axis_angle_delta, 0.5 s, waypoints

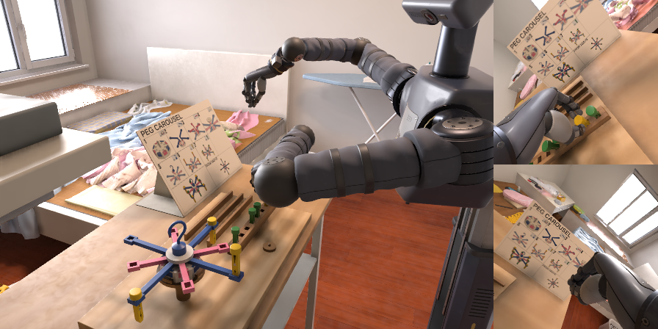R 546 -310 1146, 14 -3 -99, 97 -18 15, 0, tips 13 41 123, 22 48 125, 4 50 125, -12 51 122, -27 53 109. L 459 -88 938, 0 0 -100, -94 34 0, 16, tips 15 -30 125, 24 -60 126, 6 -61 126, -10 -40 66, -22 -39 59. Base. Camera 328 914 1486, 17 -89 -41, -98 -19 0

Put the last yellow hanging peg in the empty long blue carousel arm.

right thumb: 0.1 0.2 0.0; index: 0.1 0.3 0.1; middle: 0.0 -0.1 -0.1; ring: 0.0 0.0 0.0; little: 0.0 0.0 0.0
left position: 0.0 0.0 1.1; gripper: 0.0; thumb: 0.1 -1.3 -0.3; index: -0.1 0.3 -0.1; middle: -0.1 0.7 -0.3; ring: 0.0 0.0 -0.6; little: 0.2 0.0 -0.4
base: 0.0 0.0 0.0
